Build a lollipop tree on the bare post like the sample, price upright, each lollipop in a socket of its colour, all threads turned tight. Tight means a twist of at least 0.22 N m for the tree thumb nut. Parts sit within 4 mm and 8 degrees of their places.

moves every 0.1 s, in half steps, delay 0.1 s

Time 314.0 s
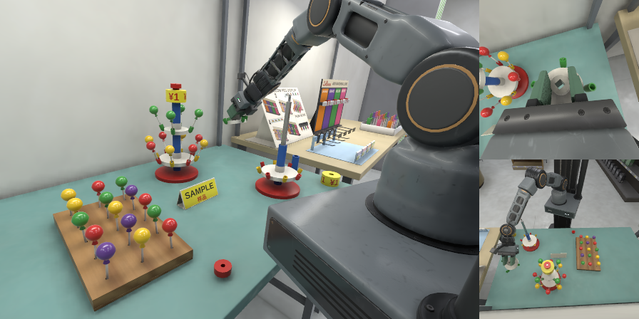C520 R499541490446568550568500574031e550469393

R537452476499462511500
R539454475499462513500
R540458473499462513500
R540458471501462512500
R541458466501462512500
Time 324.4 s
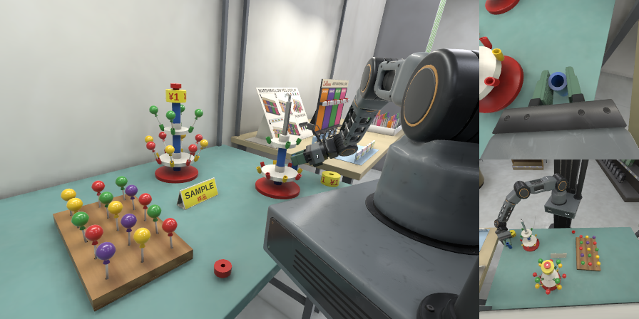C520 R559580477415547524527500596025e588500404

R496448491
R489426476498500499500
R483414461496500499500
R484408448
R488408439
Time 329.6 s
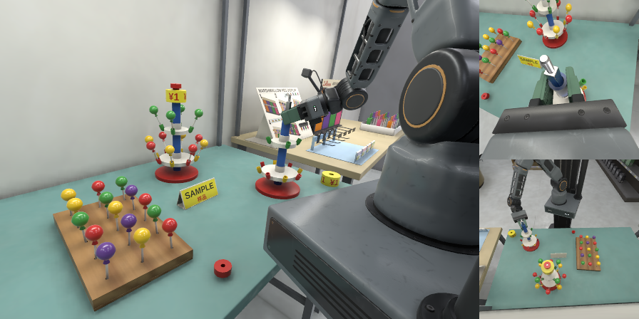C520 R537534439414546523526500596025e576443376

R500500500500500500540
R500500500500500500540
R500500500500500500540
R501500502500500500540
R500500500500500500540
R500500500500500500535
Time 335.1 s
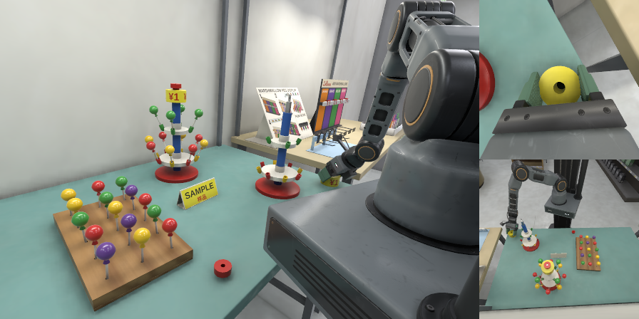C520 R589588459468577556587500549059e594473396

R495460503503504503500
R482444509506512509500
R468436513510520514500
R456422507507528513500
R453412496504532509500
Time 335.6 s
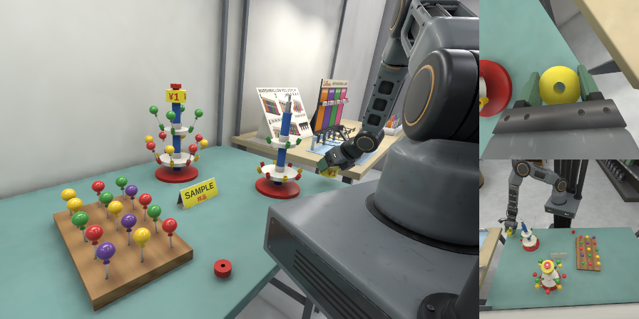C520 R585577461469573561591503542059e590466393

R451404486499530504500
R451404478494524502500
R452402475493520498500
R454402473493518496500
R454404473493514496500
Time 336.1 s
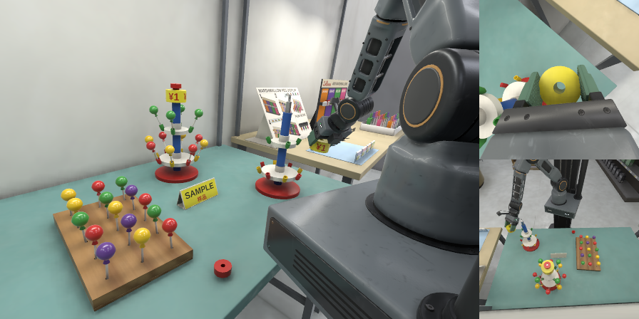C520 R572550456484573567598506517059e575442374

R455404477495514495500
R457404478496512493500
R458406480496512493500
R460408482498514494500
R462412483501514496500
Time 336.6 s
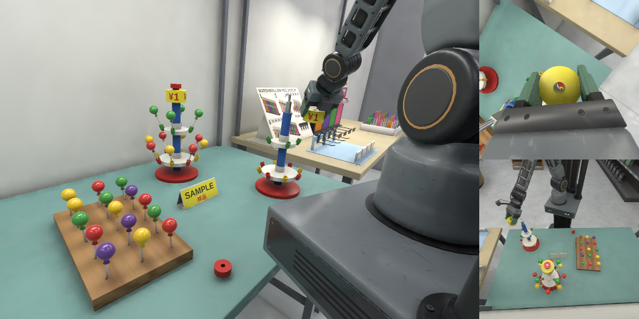C520 R562528451495576565600502506059e569432357

R463410485503516495500
R460402484502522493500
R458402480504528493500
R455410479505532495500
R455438479505534497500
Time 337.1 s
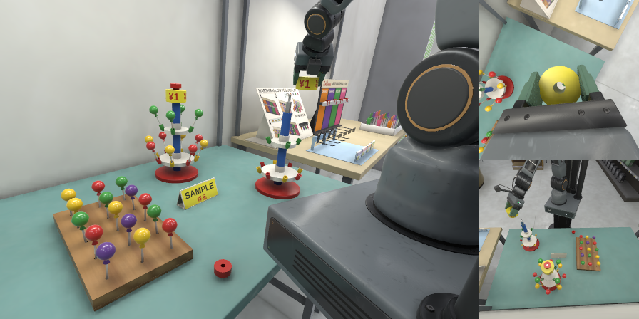C520 R551504446511574566599496487059e568428341

R452474475504536499500
R447526473498532501500
R446564469493528506500
R447568471492522508500
R452550475494518510500
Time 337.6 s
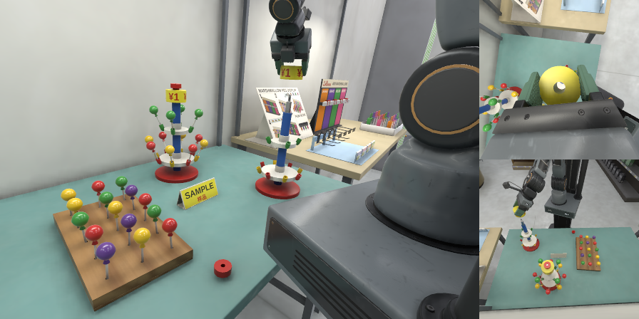C520 R539501439530574560591496459059e563428343

R462522481498512509500
R475500490502508506500
R486492495
hold
hold
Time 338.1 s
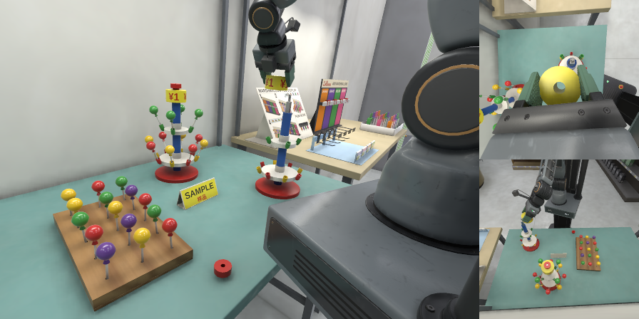C520 R530507435532576556587501450059e558430346

hold
R517498508
R534498518
R550498526
R555502529499500498500
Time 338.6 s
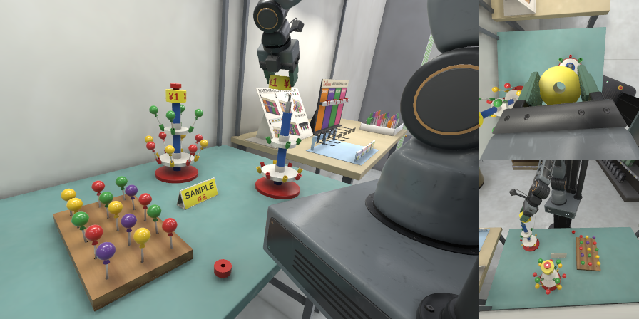C520 R534507437532577556587501450059e559430346

R541512522
R524522514
R510528506
R504530501
R500530500
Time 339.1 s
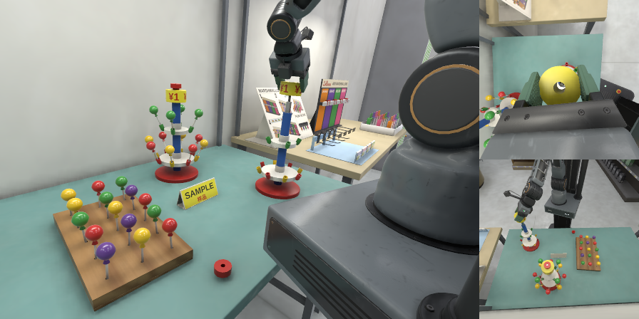C520 R542512441532576556587500450059e560430350

R500526500
R499522498
R499522498
R500528500
R500534500
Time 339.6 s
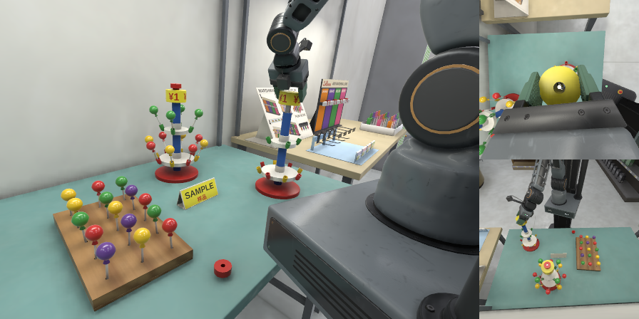C520 R542518441532576556587500450059e559431352

R500530500
R500522500
R500510500
hold
hold
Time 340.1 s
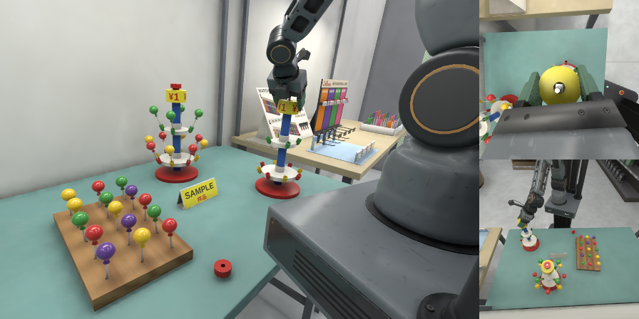C520 R542524441532576556587500450059e557433355

R500500500500500500525
hold
hold
hold
hold
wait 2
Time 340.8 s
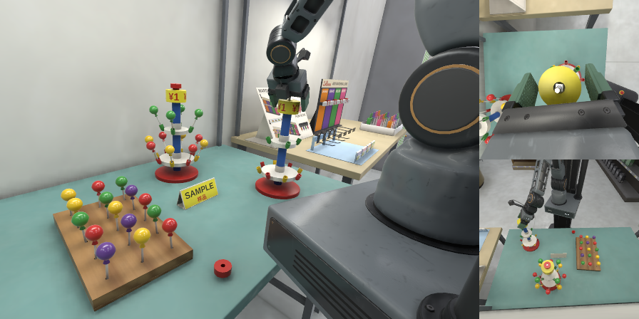C520 R542524441532576556587500450084e557433355

hold
R499490496
R496472491
R488452476498502501500
R480438462499502502500
R470454442497502503500
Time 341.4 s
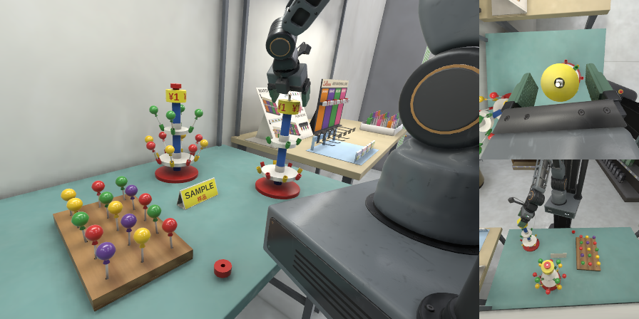C520 R541519439533577555586500450084e558431351

R463500421491504506500
R458542410489506507500
R457562408489506507500
R457568408489504507500
R458572412489504505500
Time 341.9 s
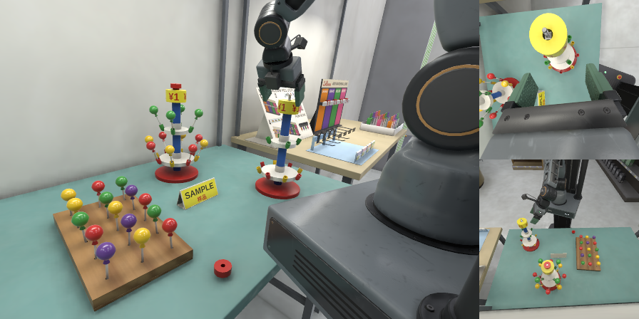C520 R531521417530582549584501446084e559429342

R459574414491506504500
R457576414491506504500
R455572415491504504500
R455570415491504504500
R454570411491506504500
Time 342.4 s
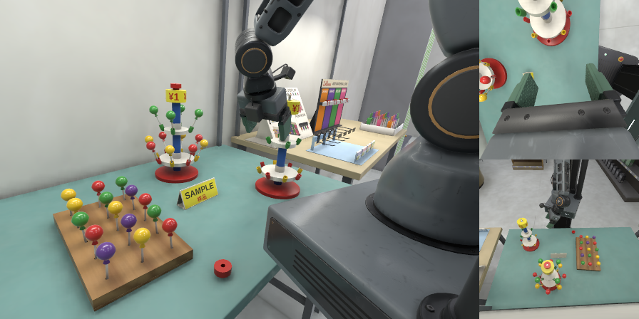C520 R521538397529586542582500443084e551431343

R454566411491506506500
R457562406491506506500
R458560404489504507500
R462558403489504507500
R464558402491506506500
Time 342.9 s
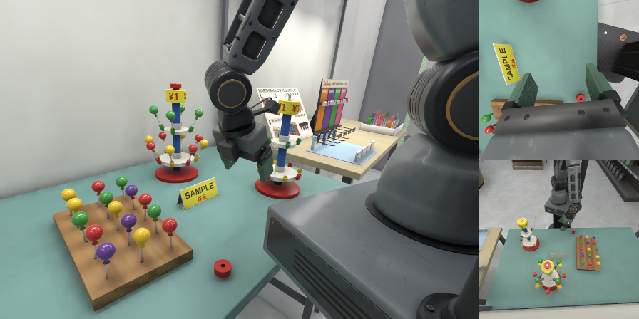C520 R509556371527590534579499439084e533437340

R466558402491506506500
R468562403492506508500
R473560414494504508500
R479558429493504506500
R485550450
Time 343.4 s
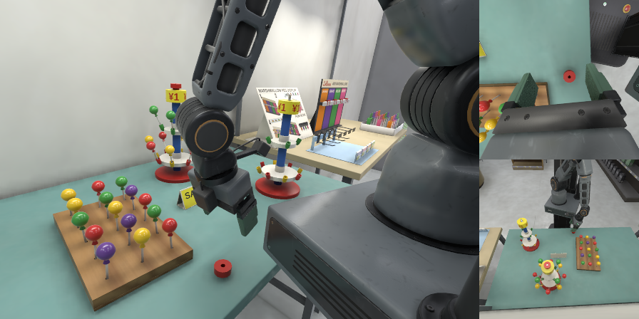C520 R502569349524593528577500436084e522444332

R493540473497502503500
R497524488
R501510498
hold
hold
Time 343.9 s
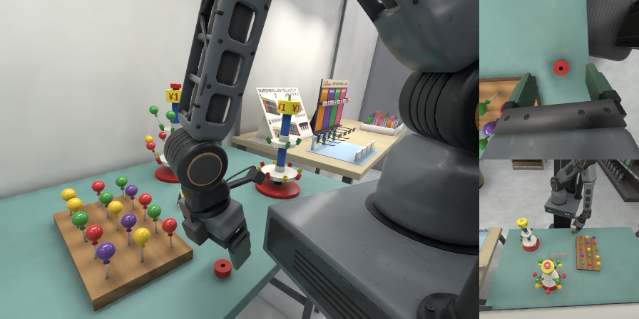C520 R500577342522594526576500435084e515450329

R500500500
R502508501500500500468
R505524503
R508540506
R508550508
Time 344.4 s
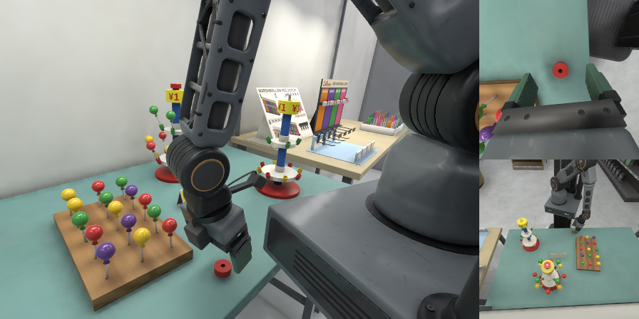C520 R500581343522594526576500435084e514452329

R508546506
R505536505
R503520503
hold
hold
